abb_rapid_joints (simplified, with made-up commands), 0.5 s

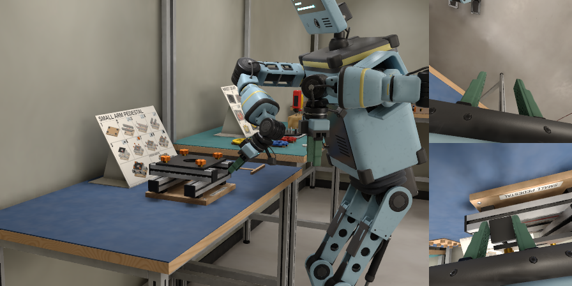R joints 116 -7 -125 102 -116 89 -31, 439 -20 92, 56 -38 -74, 56 83 0, 39. L joints 76 96 -56 134 93 -89 37, 298 417 212, 0 0 -100, 3 100 0, 48. Torso joints 466. Base. Camera 824 1860 525, -16 -97 -17, -99 16 1
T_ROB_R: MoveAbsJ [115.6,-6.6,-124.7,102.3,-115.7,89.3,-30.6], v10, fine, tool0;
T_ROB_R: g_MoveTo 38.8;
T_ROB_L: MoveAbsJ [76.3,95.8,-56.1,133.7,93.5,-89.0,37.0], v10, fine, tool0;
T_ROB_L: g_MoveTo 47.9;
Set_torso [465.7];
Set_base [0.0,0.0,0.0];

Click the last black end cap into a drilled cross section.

T_ROB_R: MoveAbsJ [115.7,-7.1,-124.4,102.7,-115.5,90.3,-29.8], v10, fine, tool0;
T_ROB_R: g_MoveTo 29.0;
T_ROB_L: MoveAbsJ [76.3,96.0,-56.1,133.8,93.5,-88.9,36.9], v10, fine, tool0;
Set_base [0.4,-0.2,0.0];
